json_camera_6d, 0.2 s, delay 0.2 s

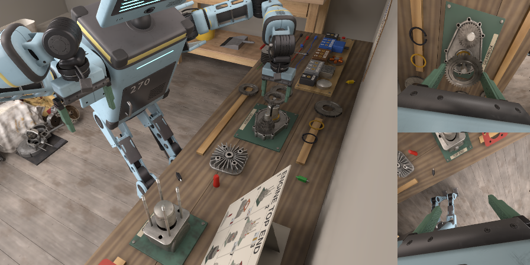R -278 -45 755, 5 75 67, -68 51 -52, 110. L 297 -144 1130, 5 74 67, -86 -31 40, 81. Base. Camera 800, -5 -75 -67
{"right": {"position": [-0.278, -0.045, 0.755], "rotation": [0.732, 0.426, -0.532, -0.680, 0.513, -0.524], "gripper": 0.110}, "left": {"position": [0.297, -0.144, 1.130], "rotation": [-0.504, 0.600, -0.621, -0.862, -0.308, 0.402], "gripper": 0.081}, "base": [0.000, 0.000, 0.000]}

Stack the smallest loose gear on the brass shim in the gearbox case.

{"right": {"position": [-0.278, -0.045, 0.755], "rotation": [0.732, 0.426, -0.532, -0.679, 0.513, -0.524], "gripper": 0.110}, "left": {"position": [0.297, -0.122, 1.150], "rotation": [-0.504, 0.600, -0.622, -0.863, -0.308, 0.402], "gripper": 0.071}, "base": [0.000, 0.000, 0.000]}
